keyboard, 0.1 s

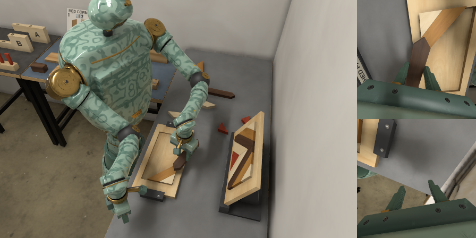R -202 968 454, -1 100 0, 42 1 -91, 60. L 25 986 721, 0 100 0, -83 0 56, 38. Base. Camera 1063, 0 72 69, 100 0 0

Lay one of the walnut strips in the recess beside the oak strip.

L> a27 f3 s8 e5 x6
